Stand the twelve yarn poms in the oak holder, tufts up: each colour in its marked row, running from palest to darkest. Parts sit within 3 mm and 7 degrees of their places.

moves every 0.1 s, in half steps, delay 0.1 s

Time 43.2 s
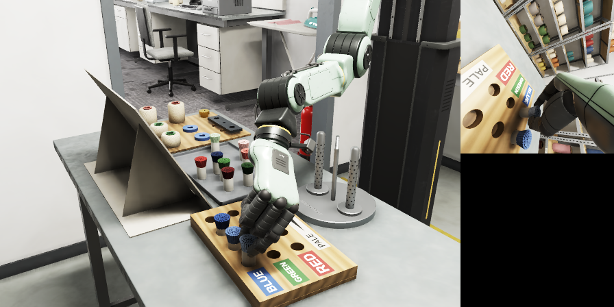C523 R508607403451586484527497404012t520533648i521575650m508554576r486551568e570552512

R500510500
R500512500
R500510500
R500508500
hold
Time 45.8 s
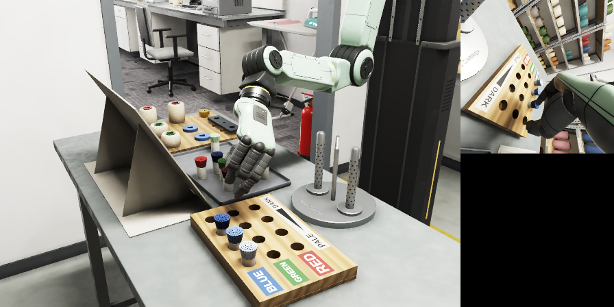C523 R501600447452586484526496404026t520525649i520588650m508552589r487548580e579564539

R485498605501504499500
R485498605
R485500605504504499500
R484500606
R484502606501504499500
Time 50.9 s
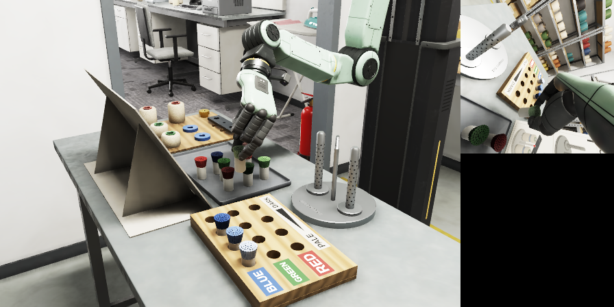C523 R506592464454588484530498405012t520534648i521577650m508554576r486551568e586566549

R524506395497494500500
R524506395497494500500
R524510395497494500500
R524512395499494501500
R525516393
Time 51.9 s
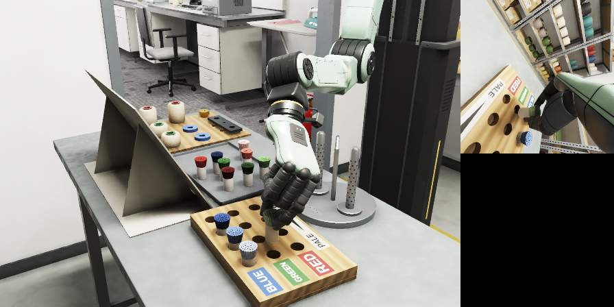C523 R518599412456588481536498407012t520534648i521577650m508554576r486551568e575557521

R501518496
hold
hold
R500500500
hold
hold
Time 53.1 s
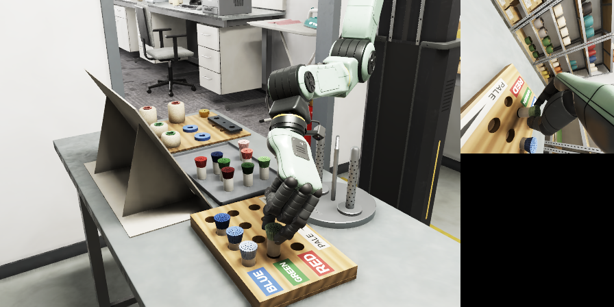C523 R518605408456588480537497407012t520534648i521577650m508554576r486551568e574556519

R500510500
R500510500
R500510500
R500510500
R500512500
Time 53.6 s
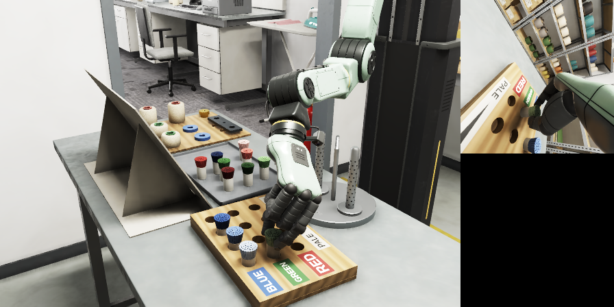C523 R518607408456588480537497407012t520534648i521577650m508554576r486551568e574556519

R500512500
R500510500
R500506500
hold
Rt500511498
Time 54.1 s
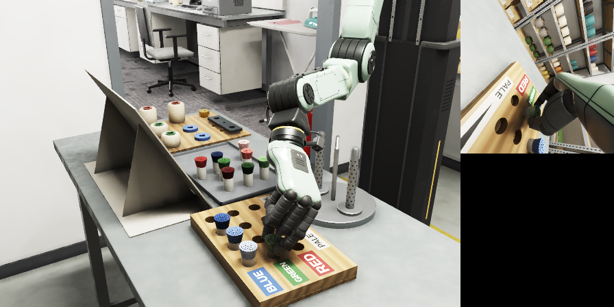C523 R518610408456588480537497407012t520534648i521577650m508554576r486551568e574556519

hold
R500502500
hold
Rt501508498i501491497
R500500500t500503499i500497499
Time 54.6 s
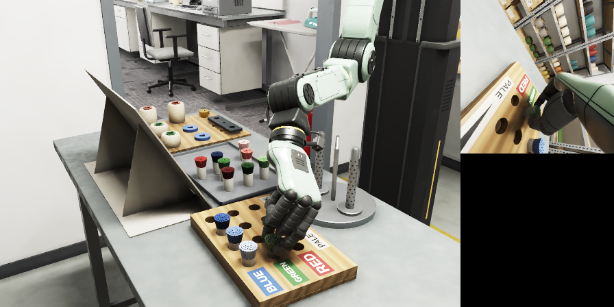C523 R518610408456588480537497407012t519534649i521577650m508554576r486551568e574556519

Rt500499500i500501500
hold
Ri500501500
Rt500499500i500501500
R500498500t500497500i499503500
R500494500t501493500i499507500m500499504r500499503
R500490500t500492500i499508500m500498508r500498507
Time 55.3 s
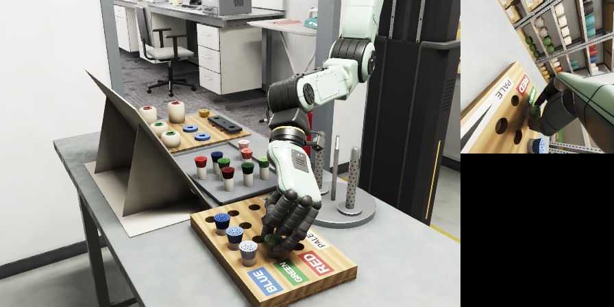C523 R518610408456588480537497407016t519531649i520580650m508554576r486551568e574556519

R500480503t501495500m500498509r500497508
R497470509t500498500m499500507r500499507
R493472530m499501505r500500505
R490478554500498500500m500500503r500500503
R489482578m500500503
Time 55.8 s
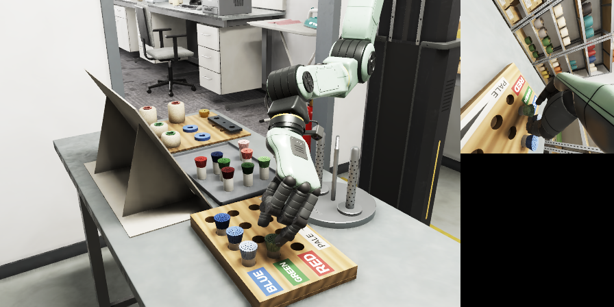C523 R518604411456587480537497407027t519524649i519588650m508552587r487549578e575558521

R488486596500498500500r500500501
R491490605501496499500
R492492606501496499500
R496494605501496499500
R501496606503496500500
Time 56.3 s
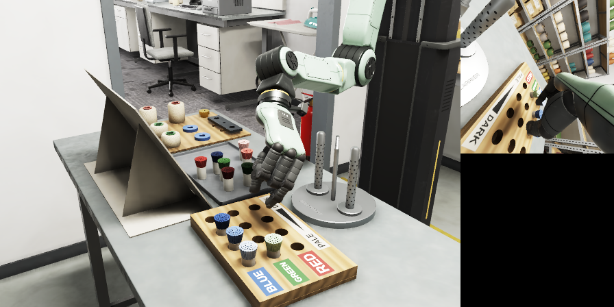C523 R515600437457587478540496408027t519524649i519588650m508552589r487549580e581564538

R503498606503496500500
R505500607501496499500
R508502607503496497500
R510504607504496499500
R513506604503496500500
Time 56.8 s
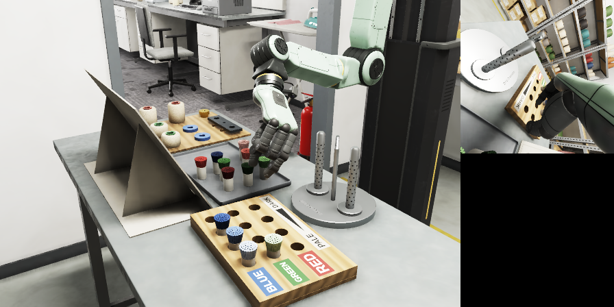C523 R516599466459588476544496410027t519524649i519588650m508552589r487549580e591567553

R515510603503496500500
R512514595
R510516582
R507520556
R503522534
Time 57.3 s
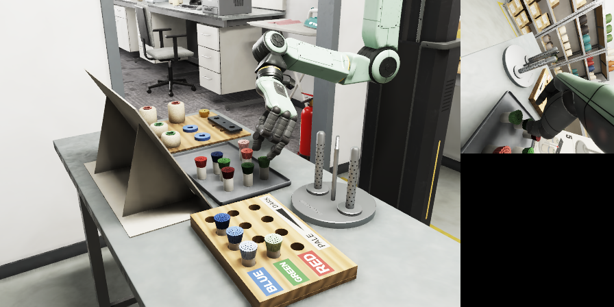C523 R520602492459588475546497411027t519524649i519588650m508552589r487549580e604568560

R502514516
R501506504501500499500
hold
hold
hold
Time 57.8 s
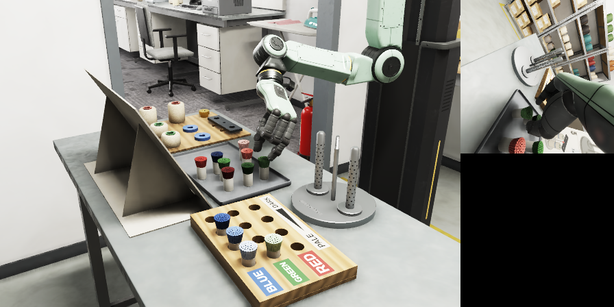C523 R520605497460588476546497411027t519524649i519588650m508552589r487549580e606568561

R500508500t500504500i500495500
R500518500t500505500i500494500
R500524500t500505500i500494500
R500524500t500504500i501494500
R500518500t500504500i501494500
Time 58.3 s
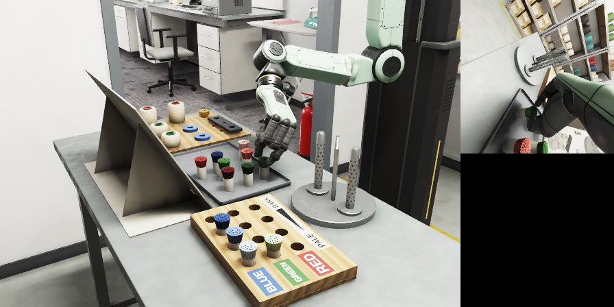C523 R520609497460588476546497411019t519529649i520582650m508552589r487549580e606568561

R500512500t500504500i501494500
Rt500504500i500494500
Rt500501500i500499500
Rt501504499i501495499m500500499r500500499
Rt501508498i501492497m500500497r500500497
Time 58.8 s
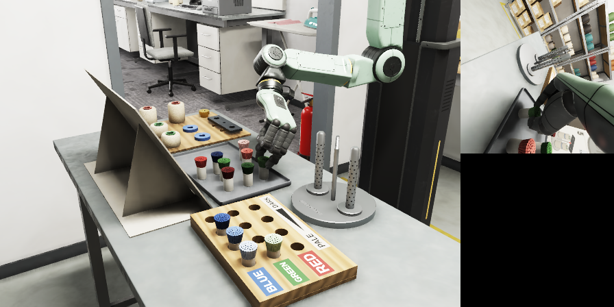C523 R520611497460588476546497411012t519533649i521576651m508552590r487549580e607568561

R500498500t501511497i502489496m500500496r500500496
R500492500m500500496r500500496
R500478500t500511497i501490497m500500496r500500497
R499464499t501510498i501491498m500500496r500500497
R498448487m500500496r500501497
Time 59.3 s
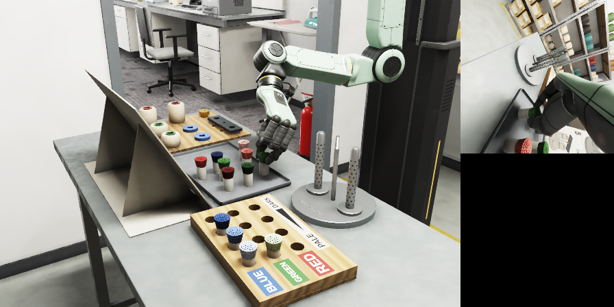C523 R520608497460588476546497411009t519535648i521574649m508553584r487549574e607568561

R497436472m500500496r500501497
R493440446i501490497m500500496r500501497
R490452421
R490466407m500501497r500501497
R490478401
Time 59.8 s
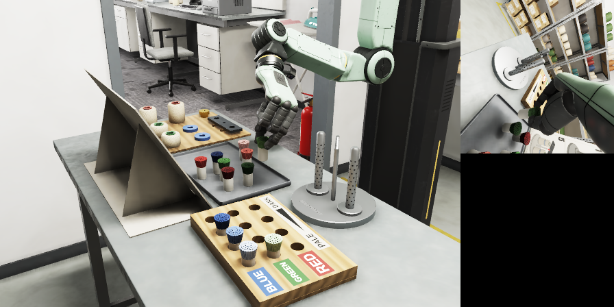C523 R519594486460588477546498411009t520535648i521573650m508553578r487550570e598568558

R490486401
R488492400499502501500
R490500401
R491504400
R490508398497500500500
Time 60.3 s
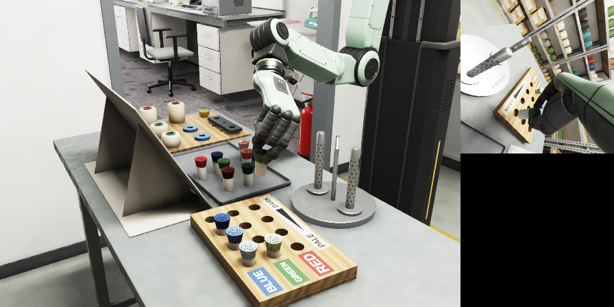C523 R516591456459589478545499411009t520535648i521573650m508554576r486551568e585566547

R488514400
R488520403
R491524405
R491532417
R492536434
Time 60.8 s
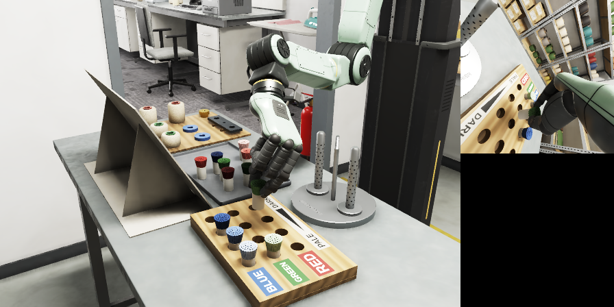C523 R513596428459589478545498411009t520535648i521573650m508554576r486551568e575561531

R496536460
R498530484
R499518499
hold
hold
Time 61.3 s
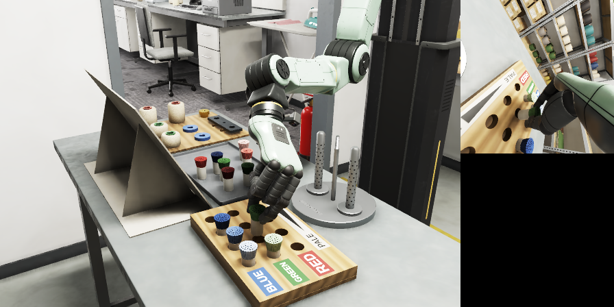C523 R512603421459588477545498411009t520535648i521573649m508554576r486551568e572558525

hold
hold
R500502500496500499500
R503502500490500496500
R503504500490500496500
R503506500
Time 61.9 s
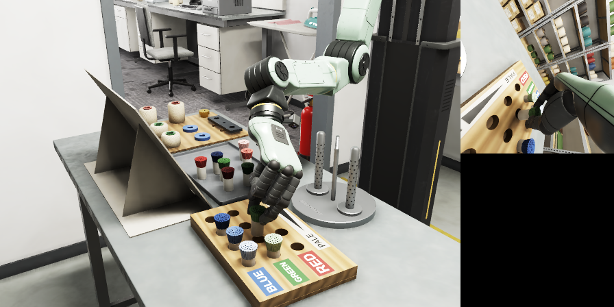C523 R513603420460588474545494411009t520535648i521573649m508554576r486551568e573559527

R501510499
R500512500
R500510500
R500510500
R500510500
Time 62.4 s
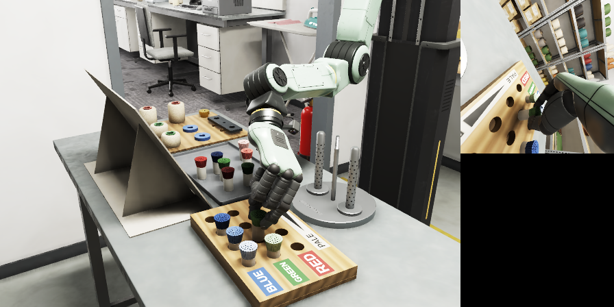C523 R513605420461588472545491411009t520535648i521573649m508554576r486551568e573559527

R501514501
R501516501
R499500499
R499498501
hold
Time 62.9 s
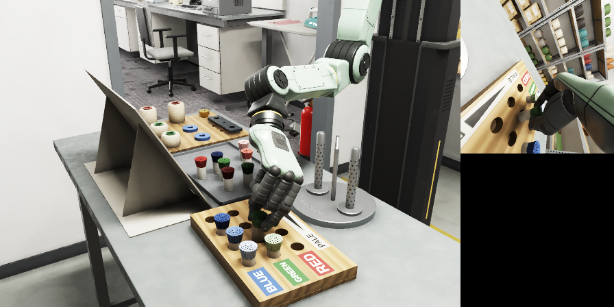C523 R513606420461587472545491411009t517536648i521575650m508554576r486551568e573559527

R500502500
hold
hold
R499494501
R499486501
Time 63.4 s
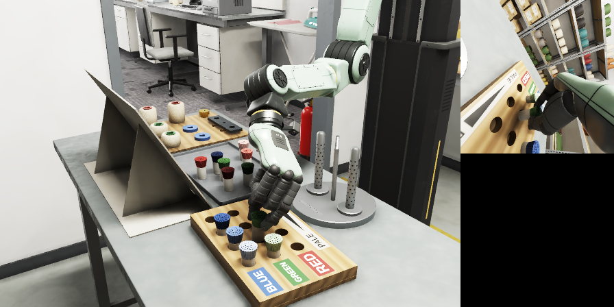C523 R513606420461588472545491411011t519534649i521575650m508554576r486551568e573559527

R500488500
hold
hold
hold
hold
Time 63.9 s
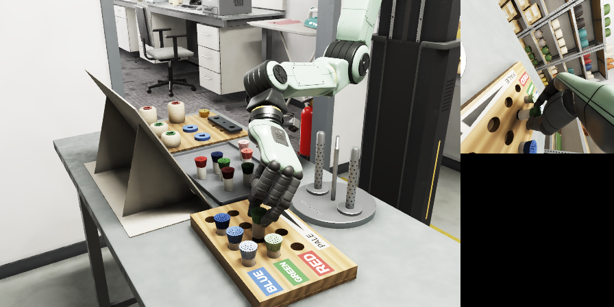C523 R513604420461588472545491411011t519534649i521575650m508554576r486551568e573559527

R500502500497500497500
R497504500490500496500t502512497i501490498r500501499
R497508500490502496500
R499510501
R500510500499500499500
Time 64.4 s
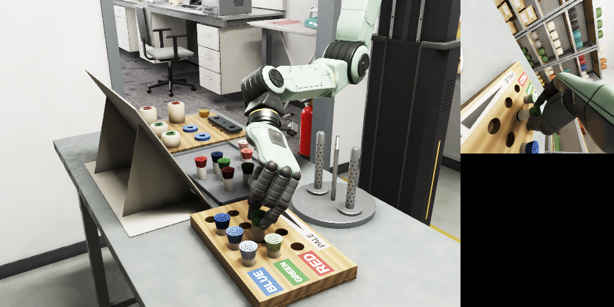C523 R513605420463587468544486411011t520534649i521575650m508554576r486552567e573560528

R500510500
R500510500
R500512500
R500512500
R500510500
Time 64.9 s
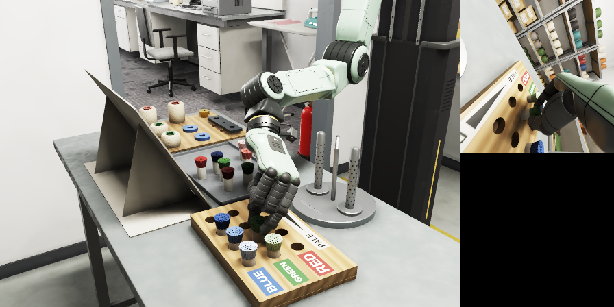C523 R513608420463587467544485411011t520534649i521575651m508554576r486552567e573560528

R500510500
R500510500
R501508501
hold
hold
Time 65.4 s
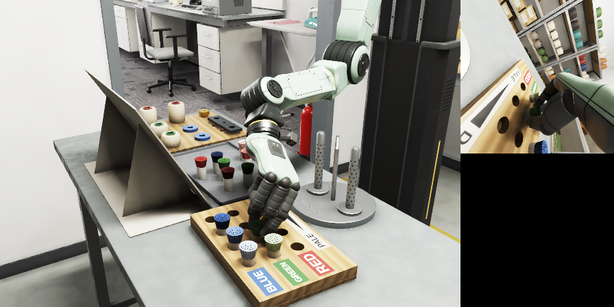C523 R513610420463587467544485411011t520534649i521575651m508554576r486552567e573560529

hold
Rt500506499i501494499
R500502500t501500500i500499500
Rt500499500i500501500
hold
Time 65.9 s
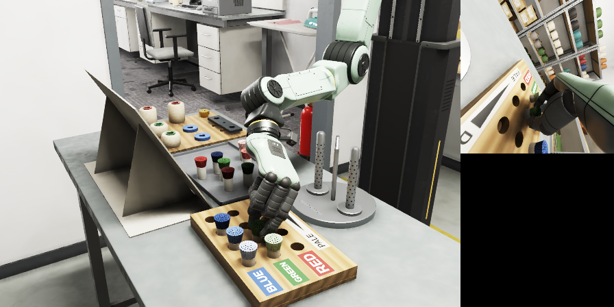C523 R513610420463587467544485411013t520533649i521576651m508554576r486552567e573560529

Rt500499500i500501500
Ri500501500
R500494500t500495500i499505500m500500501r500500501
R500488500t500492500i499509499m500500502r500498506
R499478501t500492500i499509499m500499508
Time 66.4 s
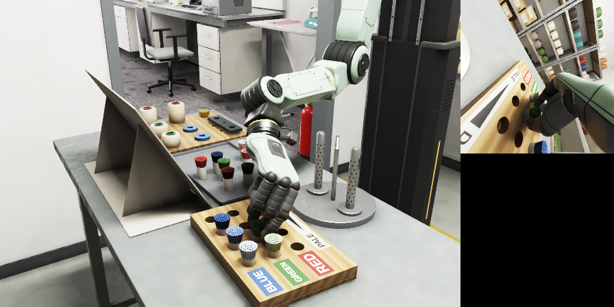C523 R513610420463587467544485411016t520531649i520579651m508554576r486552567e573560529

R496470507t500496500m500500507r500499506
R489470528500504500500t500499500m500500507r500499506
R483476550501510499500m500500503r500499506
R477482567504520499500m500500503r500499504
R476486577504530499500m500500503
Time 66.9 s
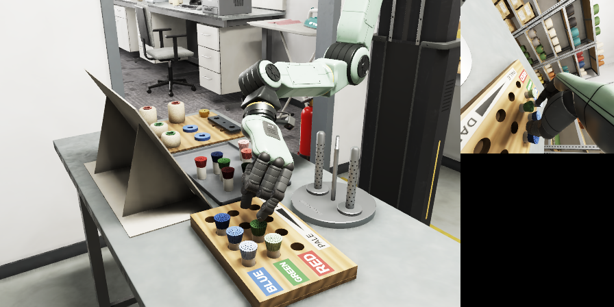C523 R510603428462588470539486409027t520524649i519588650m508553586r487549578e574561532

R479488577504536499500r500500501
R481490571506536497500m500500502
R484494568506536497500
R487496565507536498500
R488496564506536497500
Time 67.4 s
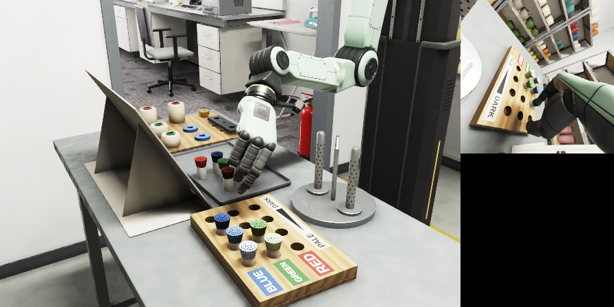C523 R504600449457590487507489401027t520524649i519588650m508553589r487549580e583565543

R488496561506536497500
R490498562506536497500
R488498564504536496500
R488500567504536496500
R487502568504536496500
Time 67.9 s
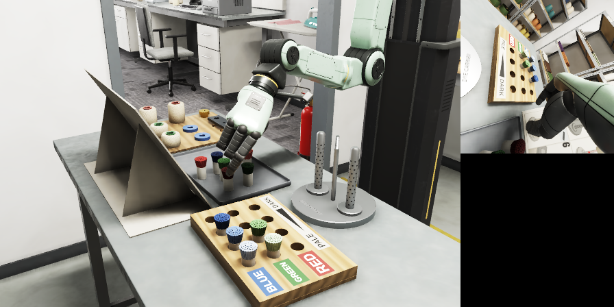C523 R501599467460592504473493404027t520524649i519588650m508553589r487549580e590567550

R486504572504536496500
R484506577504536496500
R482510580503532497500
R482514574503526497500
R485520555
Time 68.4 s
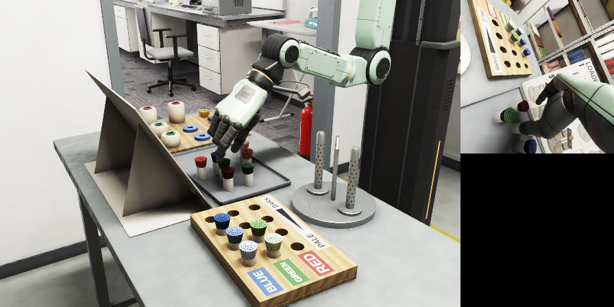C523 R497601489468593518444497417027t520524649i519588650m508553589r487549580e596568556

R491520533503504500500
R497514514
hold
hold
hold
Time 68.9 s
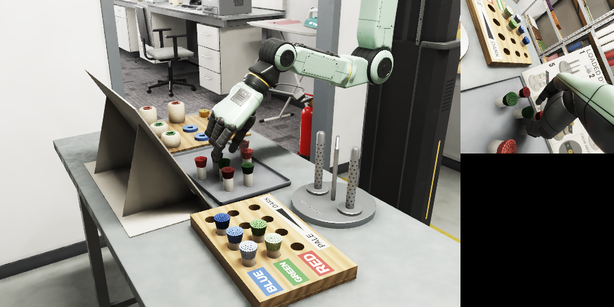C523 R496605495469593520441498419027t520524649i519588650m508553589r487549580e598568557

hold
R497510500t500504500i500497500
R496518499t500505500i500495500
R499524499499500501500t500505500
R500524500t500505500i501495500
R501518501t500504500i501495500
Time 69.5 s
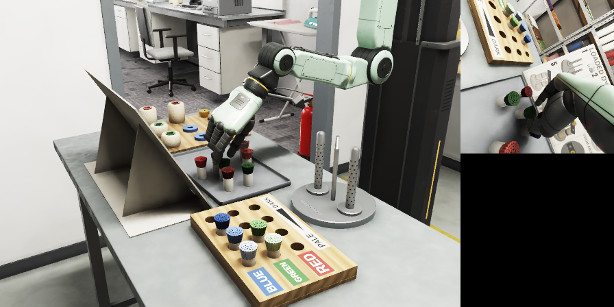C523 R495607495469593520441498419022t520528649i520585650m508553589r487549580e598568558

R500510500t500504500
R500506500t500504500i500496500
Rt500505500i500496500
Rt499500500i499500500
Rt500504499i500496499r500500499
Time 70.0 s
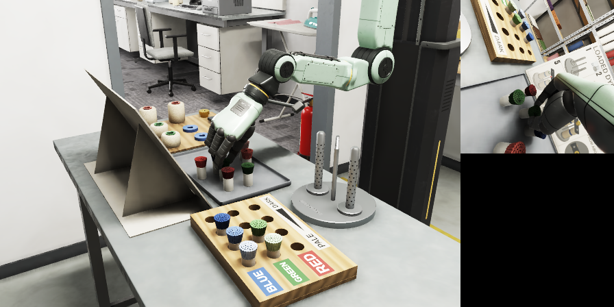C523 R495611495468593520441497419013t520534649i520579650m508553589r487549580e599568558

R500498500t501508498i501492498m500500496r500500496
R500492500t501511497i502489497
R500478500m500500496r500500496
R500462497t501512497i502489497m500500496r500500497
R501440490500496500500m500500496r500500497
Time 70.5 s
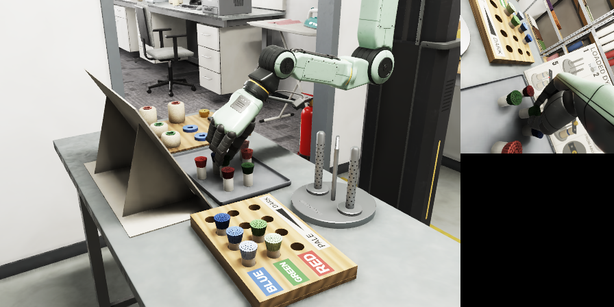C523 R495608495468593520441497419011t520535648i521578650m508553584r487549575e599568558

R504426479500490500500t501511497m500500496r500501497
R508430457501480499500m500500496r500501497
R512444436501470499500
R514462425499466499500m500500497r500501497
R514476422499466499500
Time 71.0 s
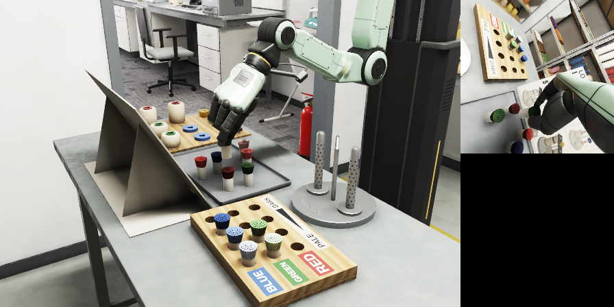C523 R497590484465593514457497410011t520535648i521578650m508553578r487550570e592567553

R513488426500464500500m500501498r500501498
R514496428500464500500
R511500428499464499500
R513504426499464499500
R513510426499464499500
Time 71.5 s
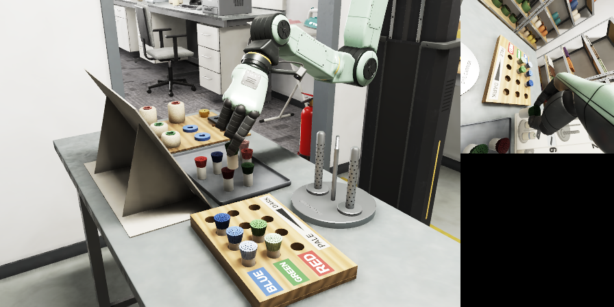C523 R501588463462593502489498401011t520535648i521578650m508554576r487551568e583566545

R513516423499466499500
R514522416499466499500
R514528413499468499500
R514538419499478499500
R512544433497488500500
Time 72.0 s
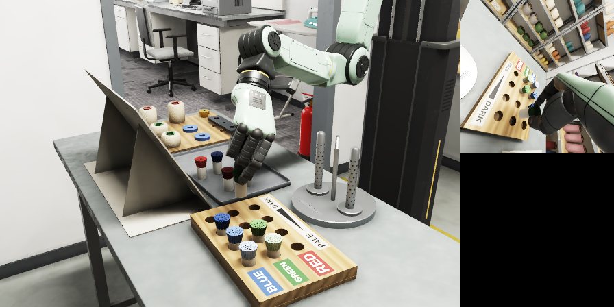C523 R505594440464593491519498402011t520536648i521578650m508554576r487551568e575562534

R508540460
R505532483
R501518496
hold
hold
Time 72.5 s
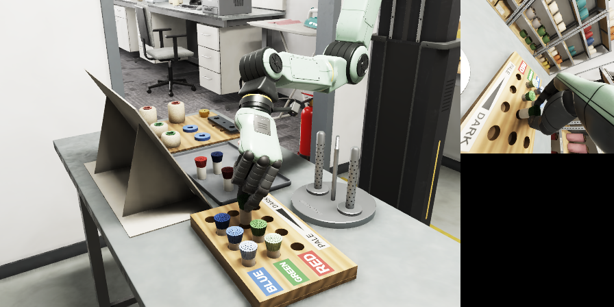C523 R507602432464593489523497403011t520535648i521578650m508554576r487551568e573560530

hold
hold
R499502501
R499508501
R499510501t502511497i501489497r500501499
R499510501
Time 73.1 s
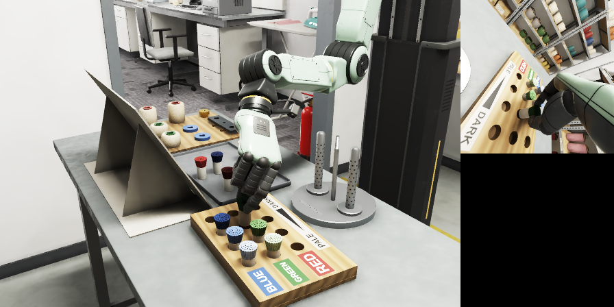C523 R506604432464593489523497403011t520536648i521578650m508554576r487551568e573560530

R500510500
R501512501
R501512501
R500510500
R500510500
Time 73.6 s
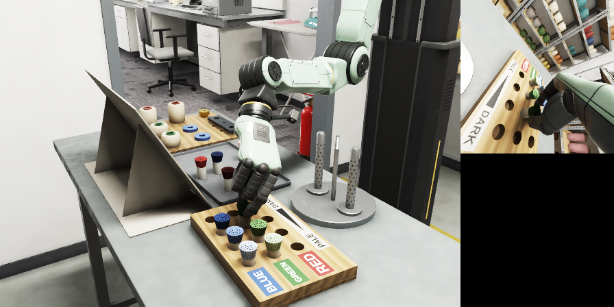C523 R506607433464593489523497403011t520535648i521577650m508554576r486552567e573560530

R500510500
R500510500
R500510500
R500510500
hold
